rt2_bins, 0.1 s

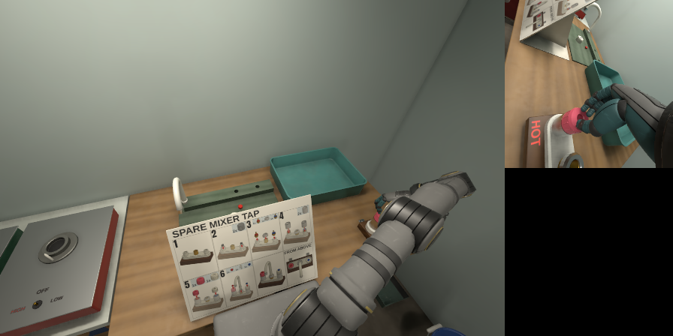R 298 -444 139, 0 -1 -100, 74 67 0, 14, tips 13 26 104, 20 53 105, 5 53 105. Base. Camera 17 134 759, 70 -22 -68, -30 -95 0

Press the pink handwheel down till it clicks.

0 128 128 127 128 128 128 203 128 128 128 128 128 128 128 128 128 128 128 128
